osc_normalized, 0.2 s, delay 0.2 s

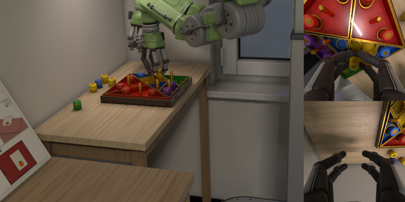R 563 -254 854, 18 0 -98, 0 100 0, 38, tips 18 -27 147, 18 27 147, -18 26 146, -18 -27 146. L 430 -81 810, -3 -5 -100, 80 -60 0, 2, tips 18 12 144, 18 -6 142, -18 -19 146, -18 19 147. Base. Camera -202 1566 1340, 35 -87 -34, -94 -35 -6

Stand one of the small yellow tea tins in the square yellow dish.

[0.000, 0.000, 0.000, 0.000, 0.000, 0.000, 0.40, 0.000, 0.000, 0.000, 0.000, 0.000, 0.000, 0.000, 0.000, 0.000, 0.000, 0.000, 0.000, 0.000, 0.001, -0.043, 0.000, 0.000, 0.000, 0.98, 0.000, 0.000, 0.000, 0.000, 0.000, 0.000, 0.000, 0.000, 0.000, 0.000, 0.000, 0.000, 0.000, 0.000, 0.000]
